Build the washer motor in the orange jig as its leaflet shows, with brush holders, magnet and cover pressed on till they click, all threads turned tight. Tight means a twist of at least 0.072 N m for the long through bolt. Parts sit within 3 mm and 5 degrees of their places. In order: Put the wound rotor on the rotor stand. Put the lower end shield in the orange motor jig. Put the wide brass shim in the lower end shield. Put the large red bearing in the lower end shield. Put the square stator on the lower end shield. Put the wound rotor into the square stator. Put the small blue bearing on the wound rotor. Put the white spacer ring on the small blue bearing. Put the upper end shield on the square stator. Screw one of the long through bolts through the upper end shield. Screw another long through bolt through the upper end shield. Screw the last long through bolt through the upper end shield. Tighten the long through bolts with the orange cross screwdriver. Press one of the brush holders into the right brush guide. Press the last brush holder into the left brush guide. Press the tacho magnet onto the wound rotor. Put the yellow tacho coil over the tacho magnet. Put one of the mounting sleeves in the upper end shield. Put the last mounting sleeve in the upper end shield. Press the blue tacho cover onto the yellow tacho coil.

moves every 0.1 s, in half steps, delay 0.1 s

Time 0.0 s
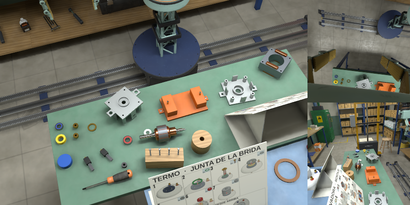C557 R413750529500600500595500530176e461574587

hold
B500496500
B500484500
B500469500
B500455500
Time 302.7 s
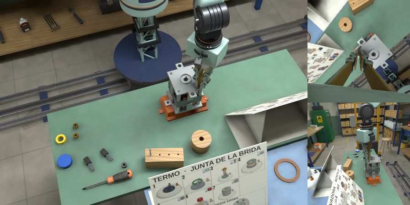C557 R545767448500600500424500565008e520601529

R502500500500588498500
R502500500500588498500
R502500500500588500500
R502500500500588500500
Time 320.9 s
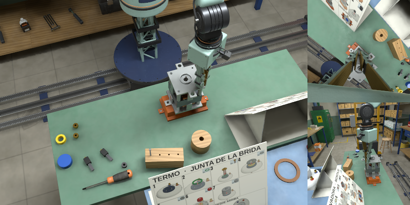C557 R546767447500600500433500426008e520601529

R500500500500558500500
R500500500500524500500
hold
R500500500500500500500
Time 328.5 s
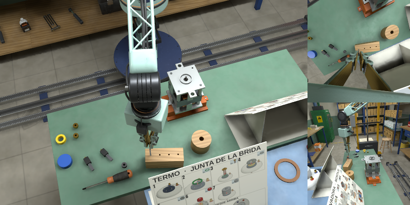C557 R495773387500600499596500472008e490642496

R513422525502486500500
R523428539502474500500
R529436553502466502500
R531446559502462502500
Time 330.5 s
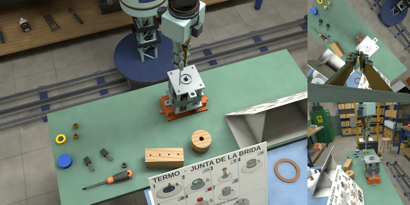C557 R525729444500600499557501582008e504585543

R532472561502462500500
R534476560502460500500
R534482560502460500500
R533492558504462500500
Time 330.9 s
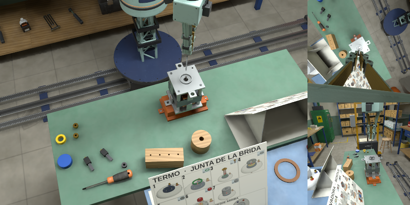C557 R532724458500600498528502596008e507576556

R531504555504466500500
R526522547504470500500
R521538538504476500500
R513552525502484500500
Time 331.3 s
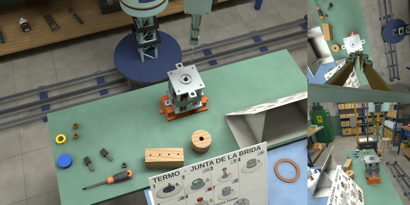C557 R537727468500600500507500600008e509574560

R507556511502492498500
R503548506
R500530502
R500514500498500500500
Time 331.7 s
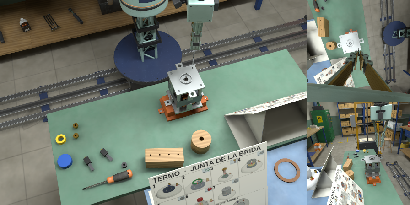C557 R538736469501600501503499600008e511577556

R500504500
hold
hold
R500500500
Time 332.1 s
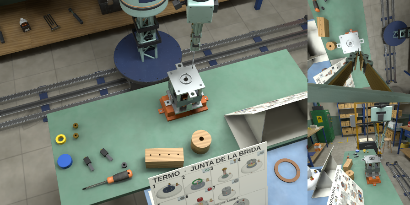C557 R538737469500600500503500600008e511577556

R500504500
R500508500502500498500
R500510500
R500510498
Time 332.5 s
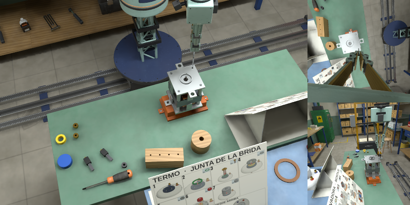C557 R538739469501600501503499600008e511577555

R500510500
R500510500
R500510500
R500508500
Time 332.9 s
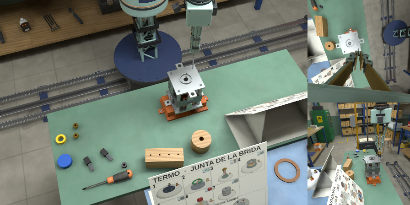C557 R538741469501600501503499600008e511578554

R500506500
hold
hold
R500514500
R500528500
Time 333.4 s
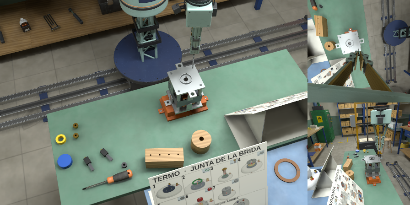C557 R538742469501600501503499600008e511579553

R500546500
R500552500
R500556500
R500558500
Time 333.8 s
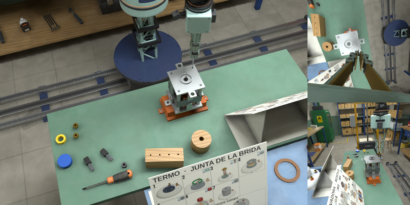C557 R538750469501600501503499600008e513582549

R498556500
R500554500498500500500
R500546500
R500534500
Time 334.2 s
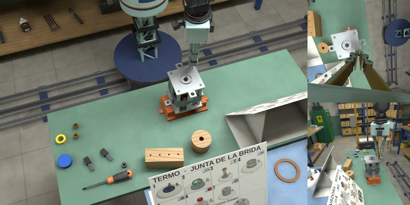C557 R538761469501600501503499600008e515588542

R500522500
R500514500
R500506502
hold
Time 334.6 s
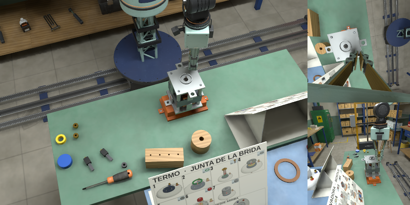C557 R538767469501600501503499600008e516590540

R500500500
hold
hold
hold
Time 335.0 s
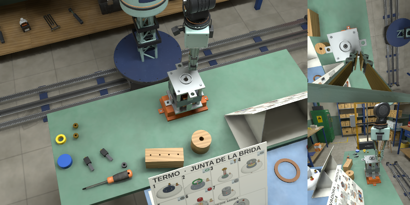C557 R538767469501600500503499600008e516590540

R500500500500506500500
R500500500500534500500
R500500500500564500500
R500500500500580500500
